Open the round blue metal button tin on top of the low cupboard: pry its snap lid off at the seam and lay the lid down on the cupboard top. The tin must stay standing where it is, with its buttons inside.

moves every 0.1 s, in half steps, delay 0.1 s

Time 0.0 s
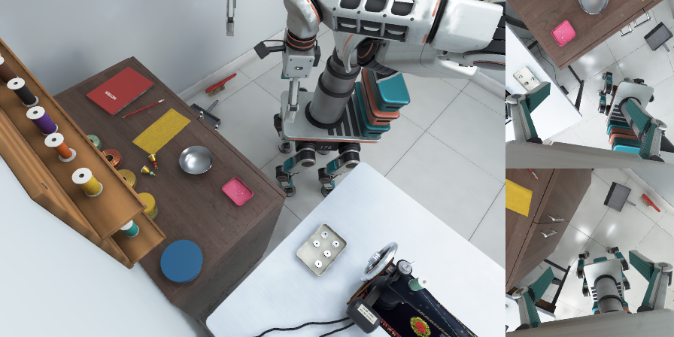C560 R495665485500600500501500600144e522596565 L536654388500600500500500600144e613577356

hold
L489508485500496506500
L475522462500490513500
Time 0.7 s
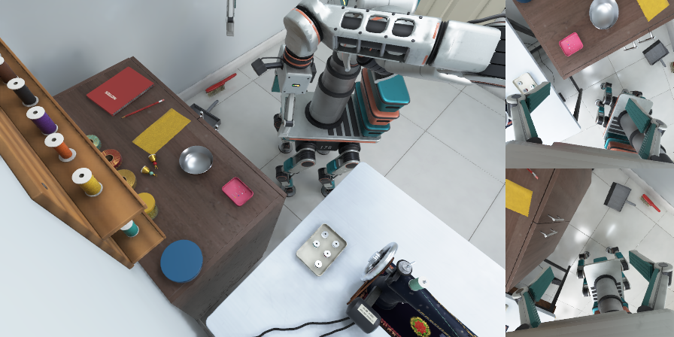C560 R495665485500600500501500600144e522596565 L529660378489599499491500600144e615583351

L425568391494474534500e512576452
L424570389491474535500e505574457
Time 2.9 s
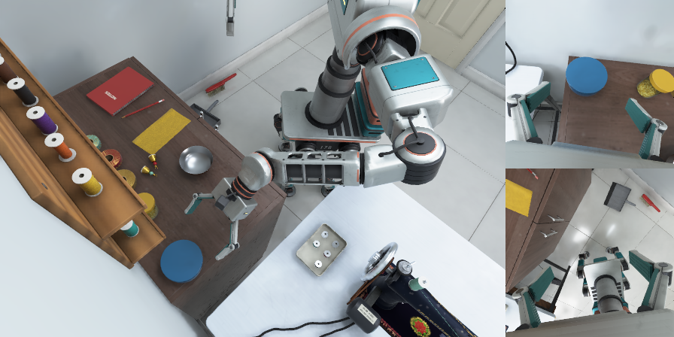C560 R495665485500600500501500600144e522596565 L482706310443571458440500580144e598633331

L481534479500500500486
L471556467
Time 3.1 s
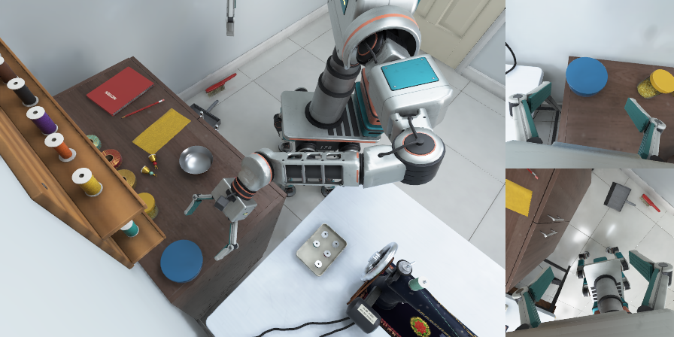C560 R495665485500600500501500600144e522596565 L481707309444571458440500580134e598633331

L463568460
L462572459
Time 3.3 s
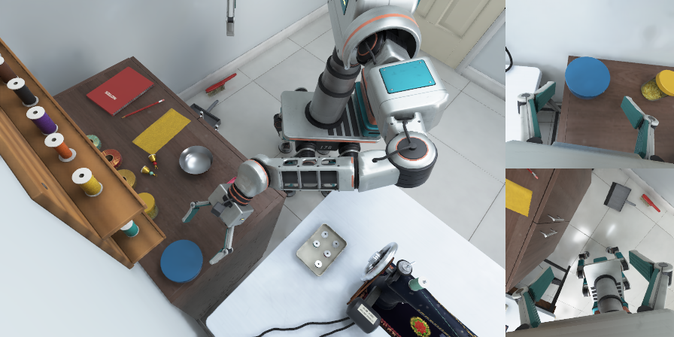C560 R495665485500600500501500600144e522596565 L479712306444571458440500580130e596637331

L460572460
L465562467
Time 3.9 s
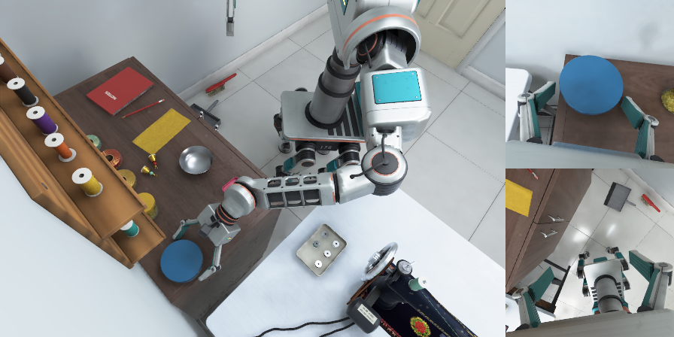C560 R495665485500600500501500600144e522596565 L471725299444571458440500580130e589652333

L498502499500500500460
hold
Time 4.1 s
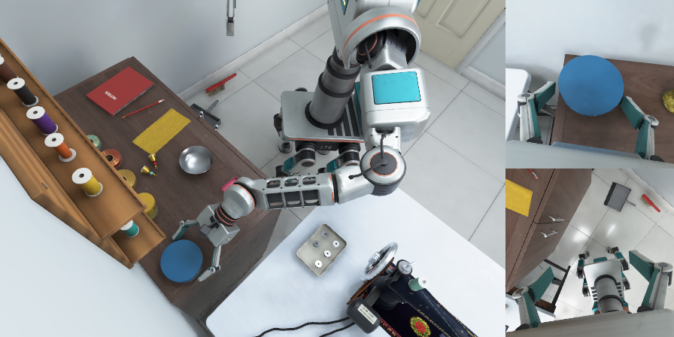C560 R495665485500600500501500600144e522596565 L471725299443571458440500580130e588653333

hold
hold
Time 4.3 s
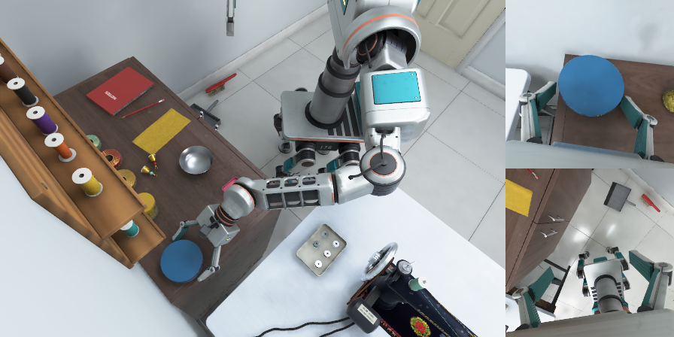C560 R495665485500600500501500600144e522596565 L471725299444571458440500580119e588653333

hold
hold
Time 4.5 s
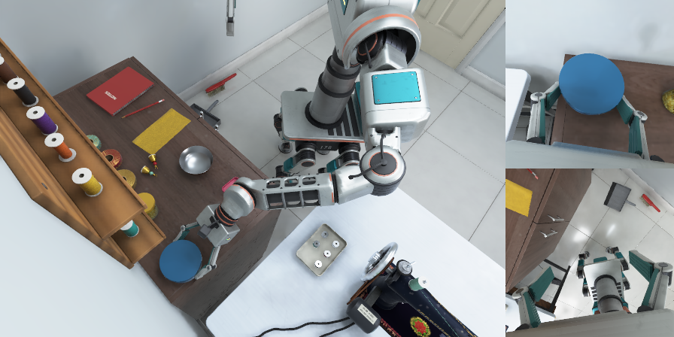C560 R495665485500600500501500600144e522596565 L471725299443571458440500580107e588653333

hold
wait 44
L501498498503500497500
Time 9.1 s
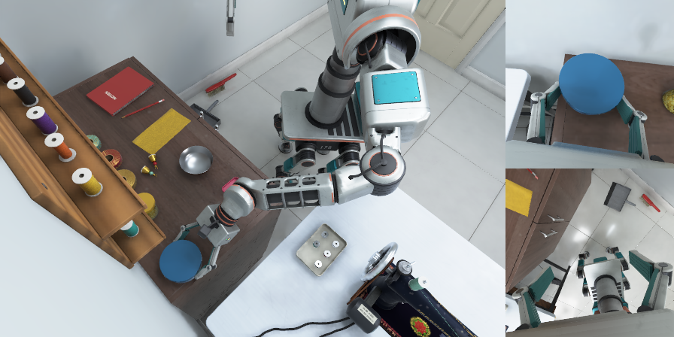C560 R495665485500600500501500600144e522596565 L471725299443571458440500580107e588653333

L501498498506500490500
L501496498512500484500
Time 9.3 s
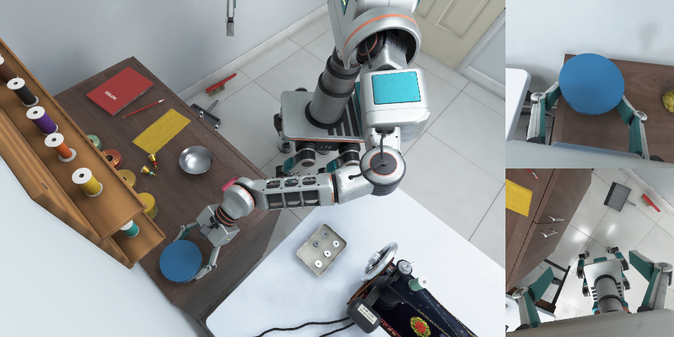C560 R495665485500600500501500600144e522596565 L471725299444572459440500580107e588653333

L500496500516500479500
L499498502514500481500
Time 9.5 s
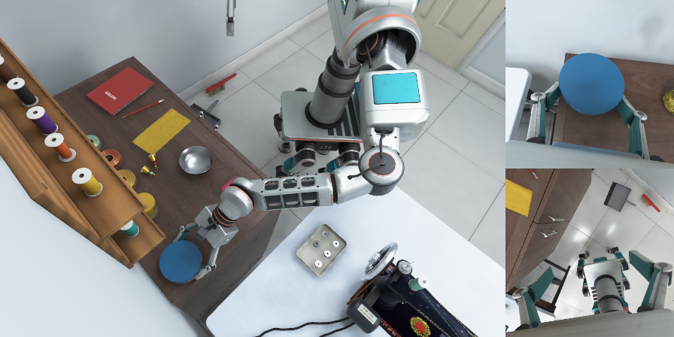C560 R495665485500600500501500600144e522596565 L471724299447575461440500580107e587654333

hold
hold
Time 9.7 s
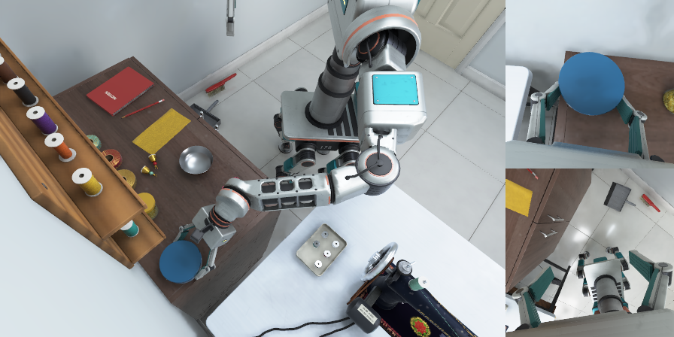C560 R495665485500600500501500600144e522596565 L471724299451579464440500580107e585655334

hold
hold
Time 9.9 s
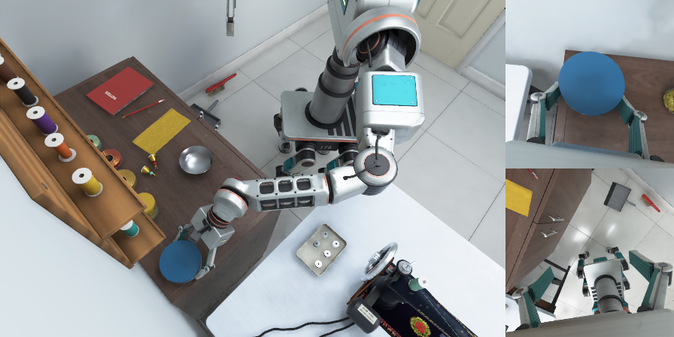C560 R495665485500600500501500600144e522596565 L471724299453581464440500580107e584656334

L500500500501500498519
hold
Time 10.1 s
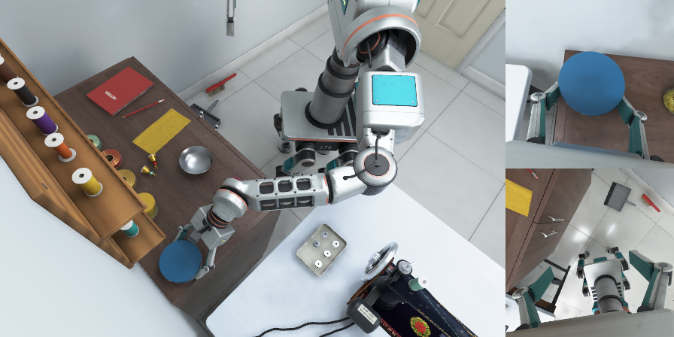C560 R495665485500600500501500600144e522596565 L471724299453581465440500580107e584656334

hold
hold
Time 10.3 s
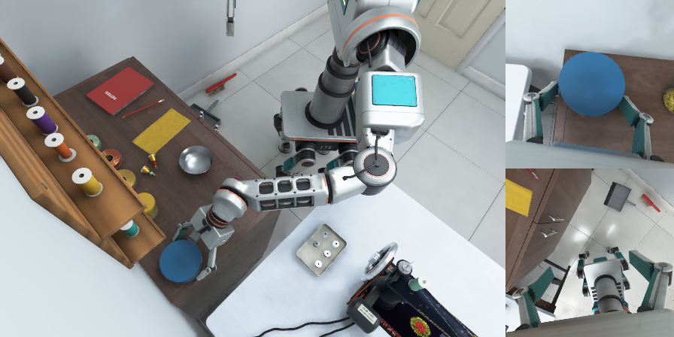C560 R495665485500600500501500600144e522596565 L471724299453581465440500580127e584656334

hold
L491488492
L476470482
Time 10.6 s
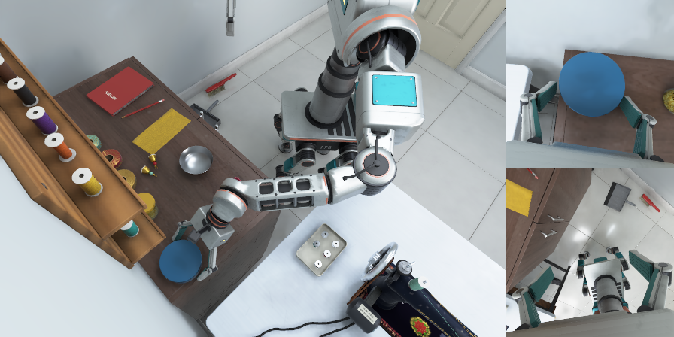C560 R495665485500600500501500600144e522596565 L471724299453581465440500580126e584656334

L469462478
L472466481
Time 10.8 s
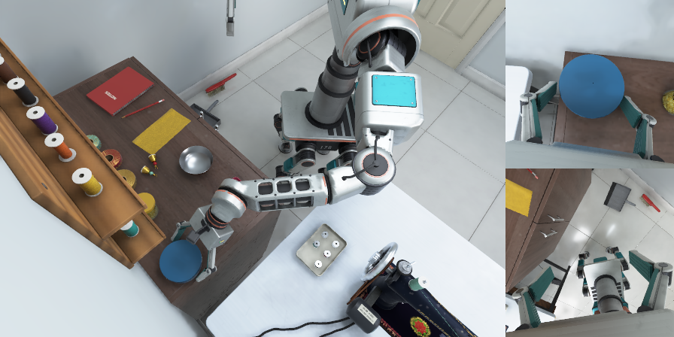C560 R495665485500600500501500600144e522596565 L470723298453581465440500580126e583656334

L481478489
hold
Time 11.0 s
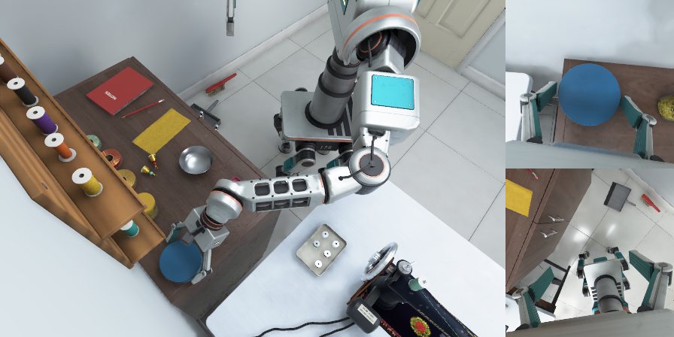C560 R495665485500600500501500600144e522596565 L467720296453581465440500580126e580657335

L497496497
L500498497500500500478
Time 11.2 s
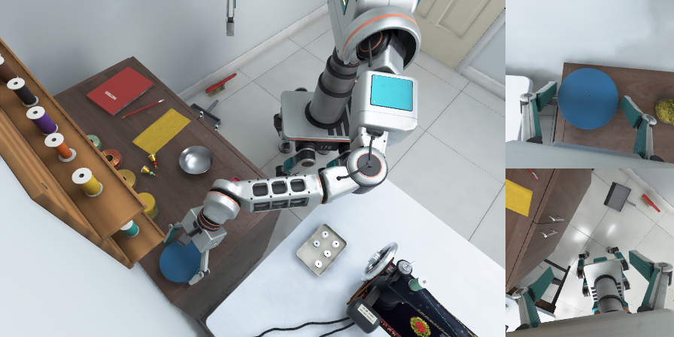C560 R495665485500600500501500600144e522596565 L466718296453581465440500580126e579658336

hold
hold
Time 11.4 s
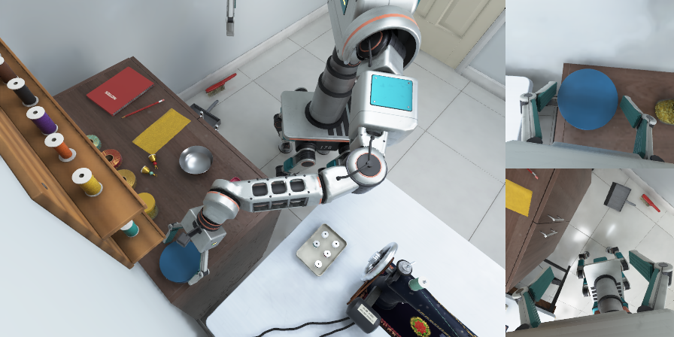C560 R495665485500600500501500600144e522596565 L466718295453581465440500580126e579658336

L500500500
hold
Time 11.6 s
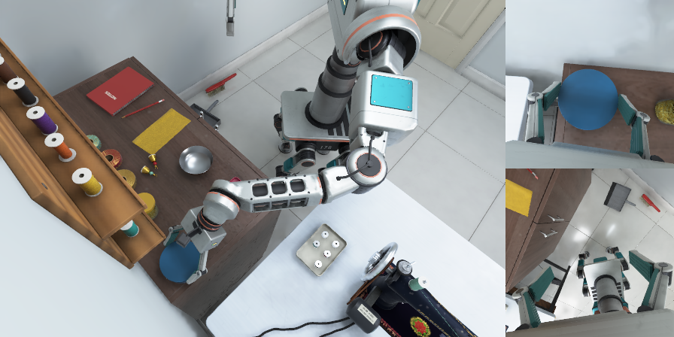C560 R495665485500600500501500600144e522596565 L466718295453581465440500580113e579658336

L500494500
L500486500
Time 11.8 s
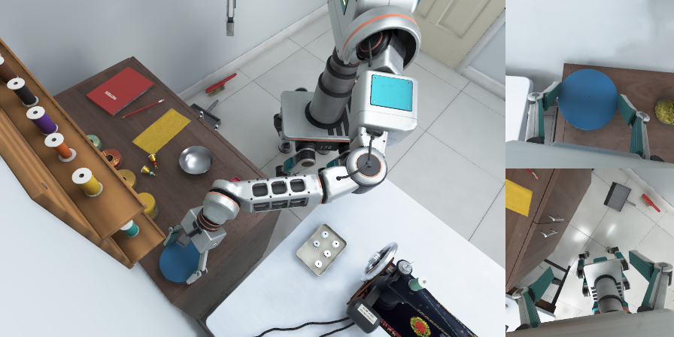C560 R495665485500600500501500600144e522596565 L466718295453581465440500580113e579658336

L500474500
L500464500
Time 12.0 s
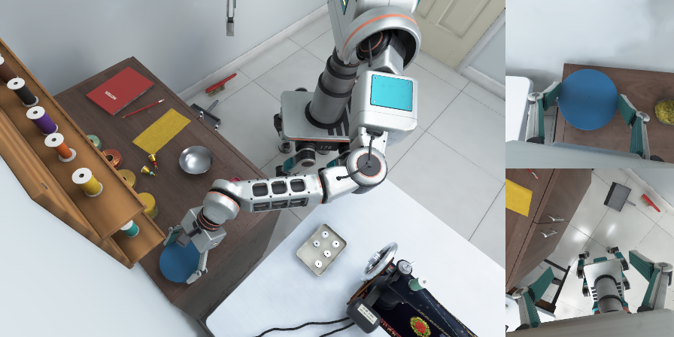C560 R495665485500600500501500600144e522596565 L466718295453581465440500580113e579658336

L500466500
hold
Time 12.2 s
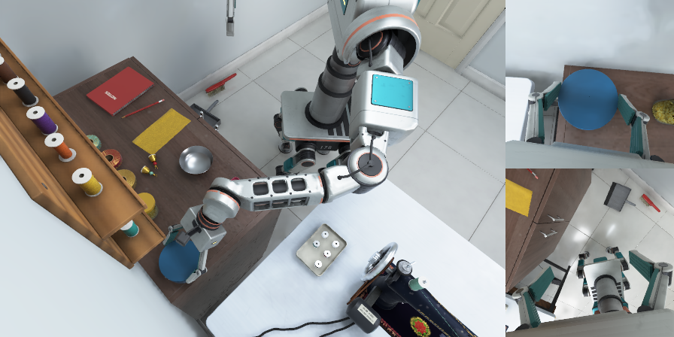C560 R495665485500600500501500600144e522596565 L466715295453581465440500580113e579657335

hold
L499496502
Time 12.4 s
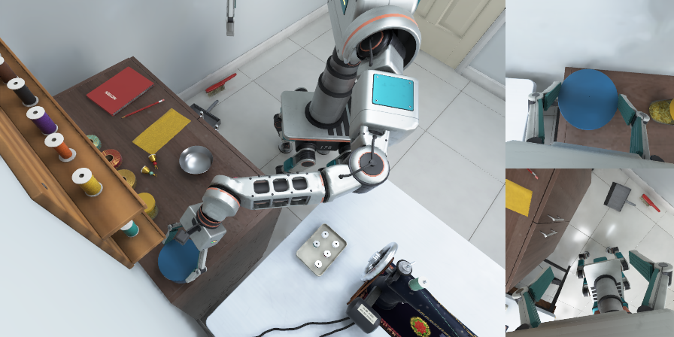C560 R495665485500600500501500600144e522596565 L466713295453581465440500580113e579656335

hold
hold
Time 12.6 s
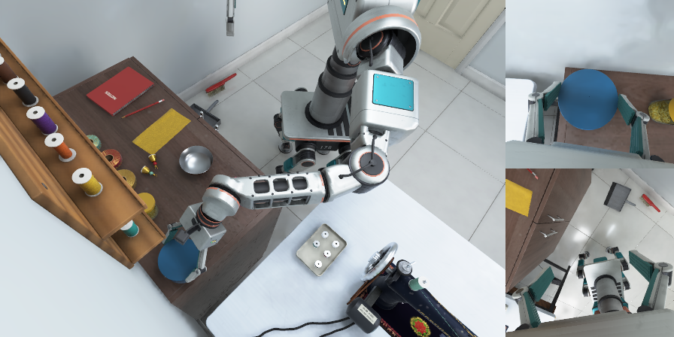C560 R495665485500600500501500600144e522596565 L466712295453581465440500580113e579656335

L503498503
L516498519
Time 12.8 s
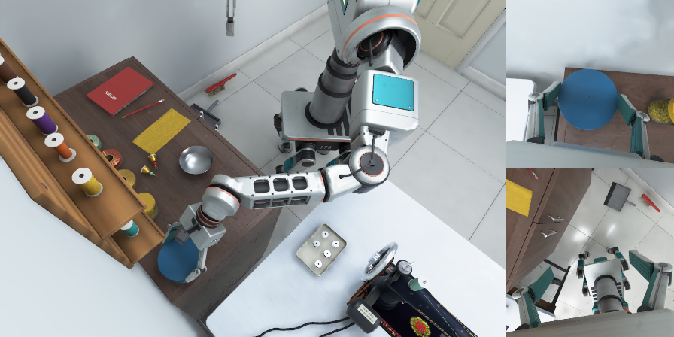C560 R495665485500600500501500600144e522596565 L466712295453581465440500580113e579656335

L531496540
L550494564
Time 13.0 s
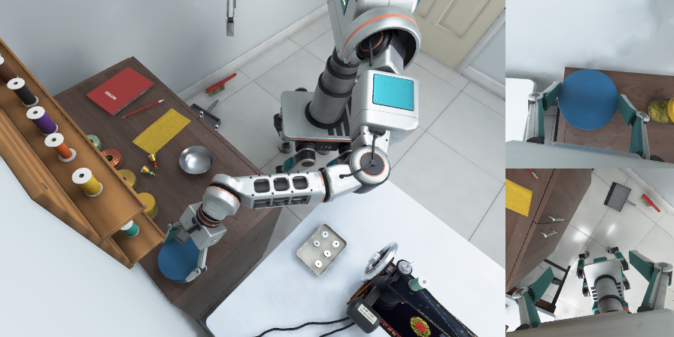C560 R495665485500600500501500600144e522596565 L467712296453581465440500580113e580656335

L563494581
L570498590
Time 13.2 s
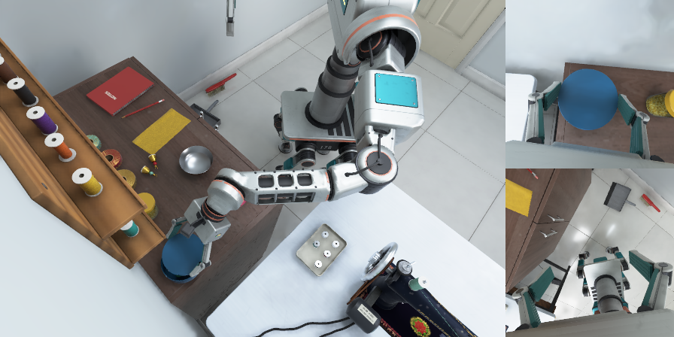C560 R495665485500600500501500600144e522596565 L470711300453581465440500580113e584652333

L573506593
L570524590
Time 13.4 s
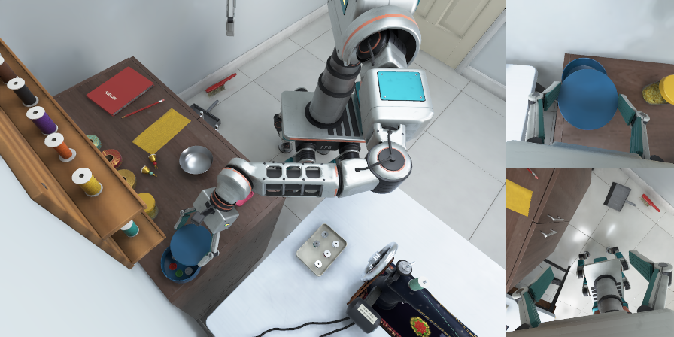C560 R495665485500600500501500600144e522596565 L475711307453581464440500580113e589647332

L566544583
L550560562
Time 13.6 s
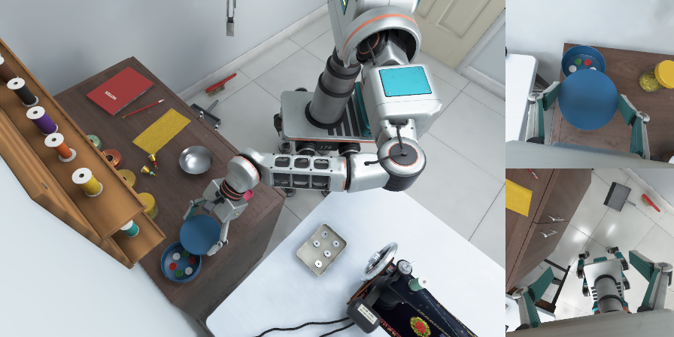C560 R495665485500600500501500600144e522596565 L480712314453581464440500580113e593641331

L533568539
L516560519
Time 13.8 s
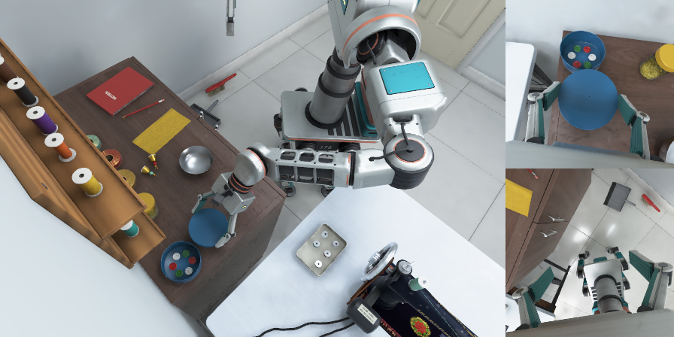C560 R495665485500600500501500600144e522596565 L485716320453581465440500580113e595639331

L506550508
L502534504
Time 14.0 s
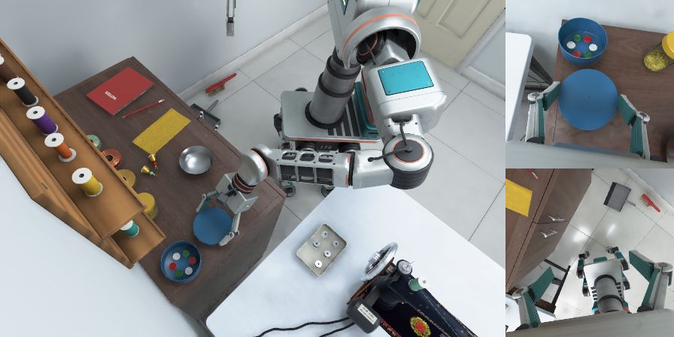C560 R495665485500600500501500600144e522596565 L487721322453581465440500580113e595639331

L502522501
L500512500
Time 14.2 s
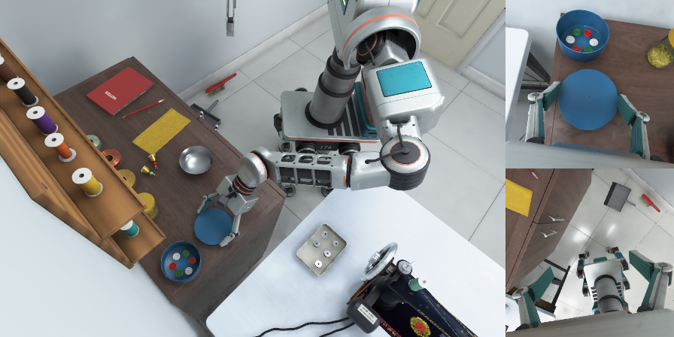C560 R495665485500600500501500600144e522596565 L487725322453581465440500580113e595641331

hold
hold
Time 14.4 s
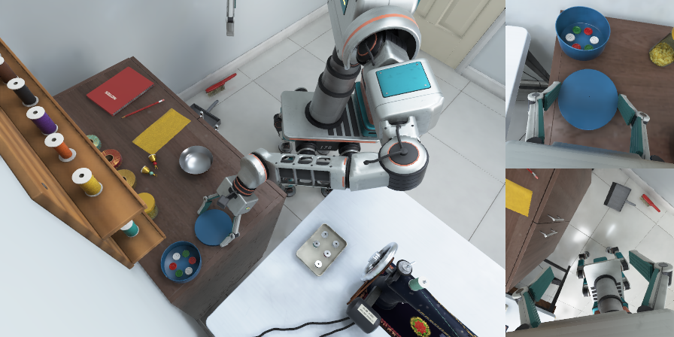C560 R495665485500600500501500600144e522596565 L487726322453581465440500580113e595641331

hold
L500500500499500502517
hold
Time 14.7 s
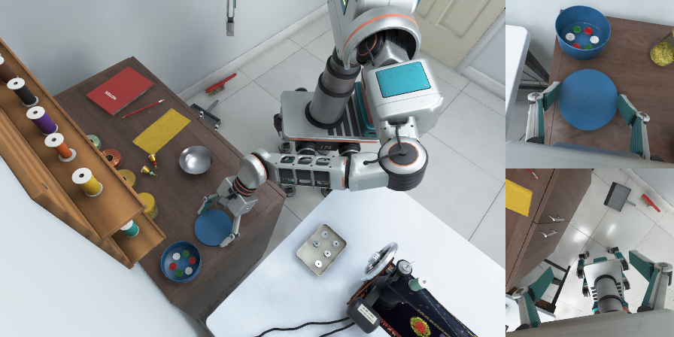C560 R495665485500600500501500600144e522596565 L487726322453581465440500580113e594642331

hold
hold
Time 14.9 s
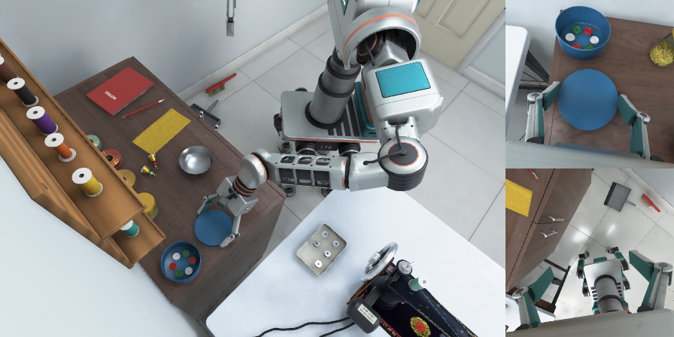C560 R495665485500600500501500600144e522596565 L487726322453581465440500580120e594642331

L502498501
L505484504
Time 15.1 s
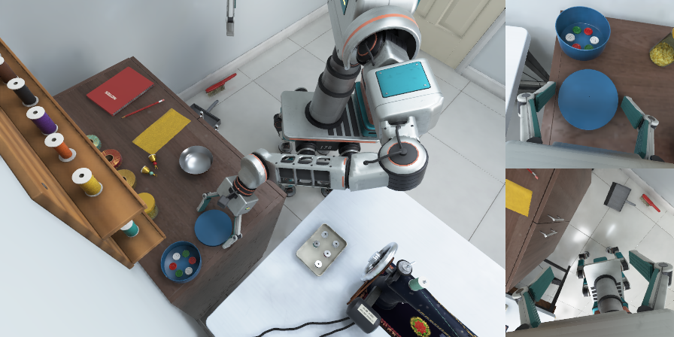C560 R495665485500600500501500600144e522596565 L487726322453581465440500580130e595641331

L509464508500500500508
L518432513
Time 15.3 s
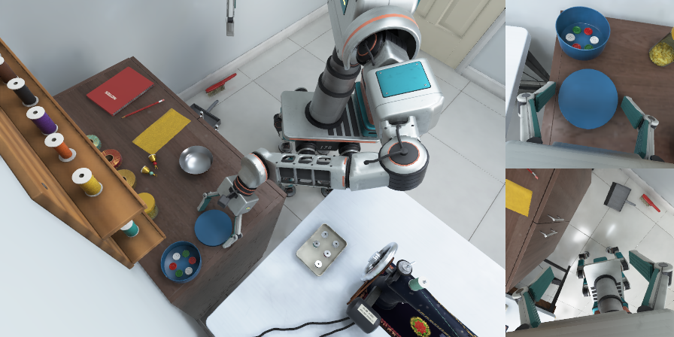C560 R495665485500600500501500600144e522596565 L487725323453581465440500580134e595641331

L525406517500500500506e531440501
L531388522e540432503
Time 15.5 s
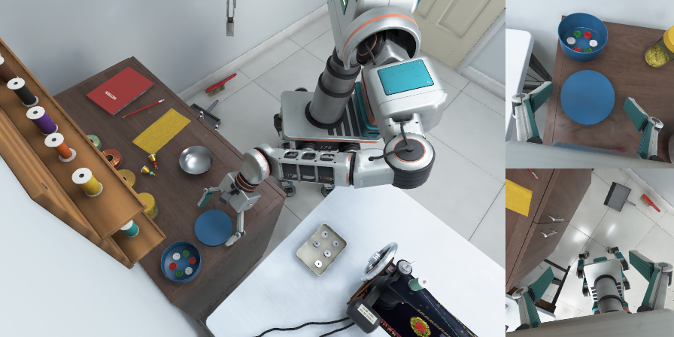C560 R495665485500600500501500600144e522596565 L489720324453581465440500580142e596638331

L533386523
L524416518
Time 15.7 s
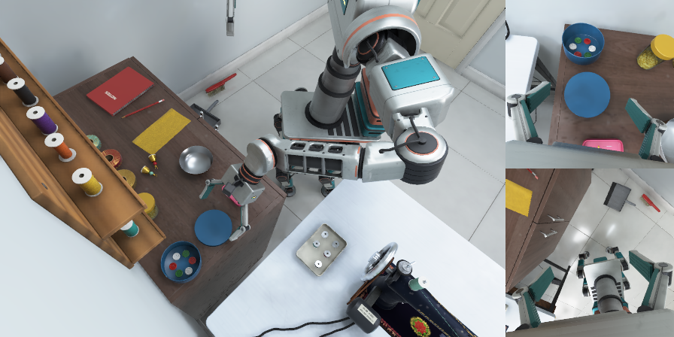C560 R495665485500600500501500600144e522596565 L491711325452580464440500580144e599633331

L515452510
hold
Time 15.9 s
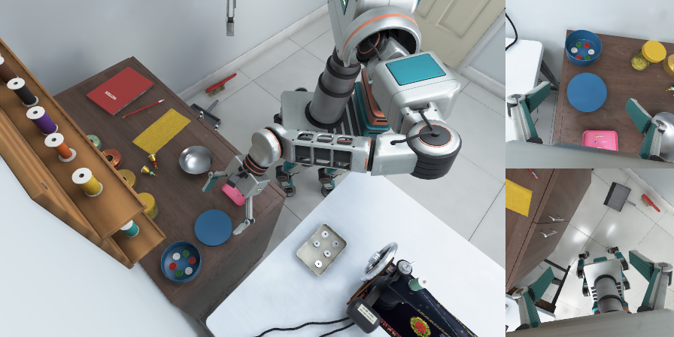C560 R495665486500600500501500600144e522596565 L493704327452580465440500580144e602628332

L502496501
hold
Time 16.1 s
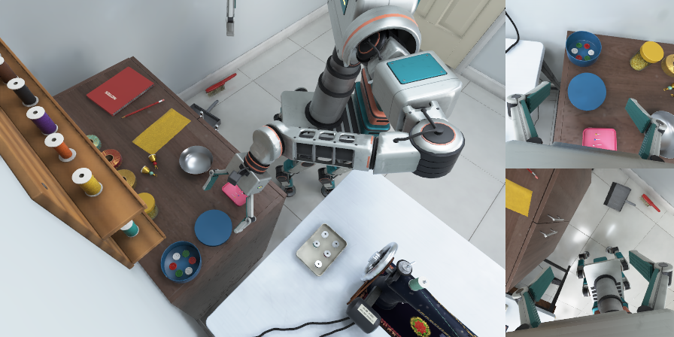C560 R495665485500600500501500600144e522596565 L493703327453581465440500580144e603626332

hold
hold
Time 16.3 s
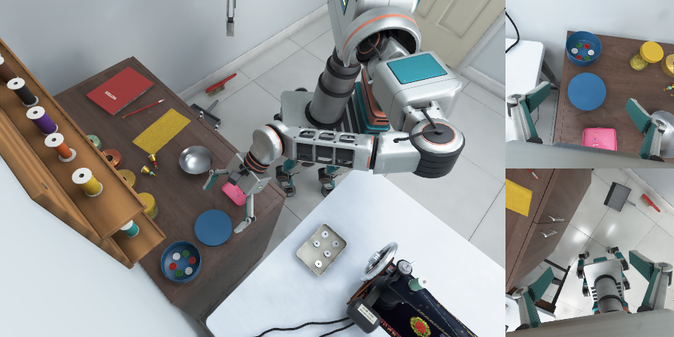C560 R495665485500600500501500600144e522596565 L493703327453581465440500580144e603626332

hold
hold
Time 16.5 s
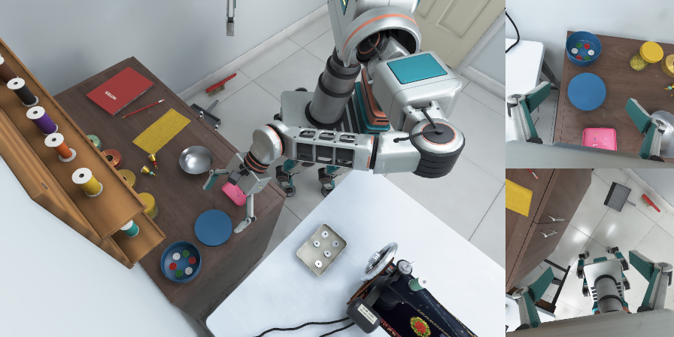C560 R495665485500600500501500600144e522596565 L493703327453581465440500580144e603626332

hold
hold
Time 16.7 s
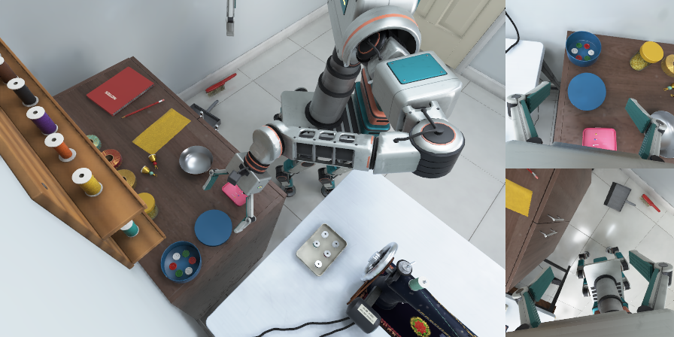C560 R495665485500600500501500600144e522596565 L493703327453581465440500580144e603626332

hold
hold
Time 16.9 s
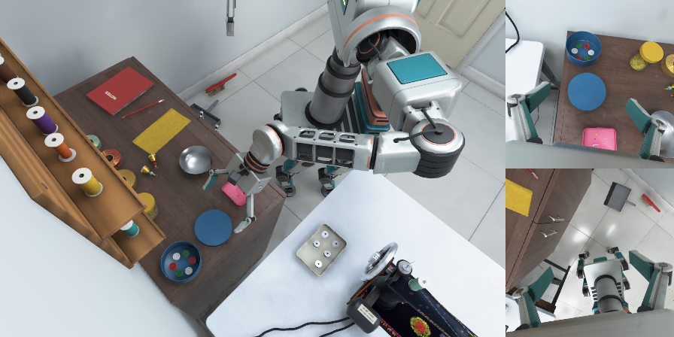C560 R495665485500600500501500600144e522596565 L493703327453581465440500580144e603626332

hold
hold
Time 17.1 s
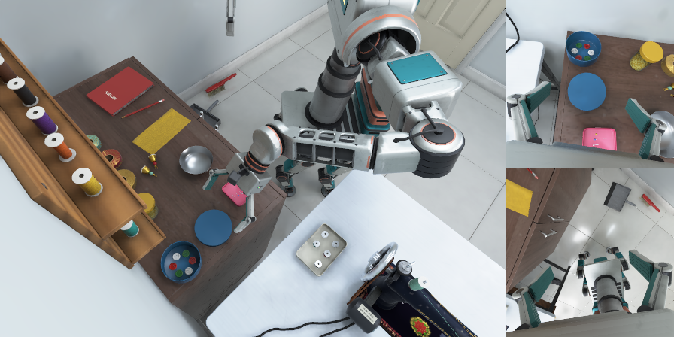C560 R495665485500600500501500600144e522596565 L493703327453581465440500580144e603626332

done
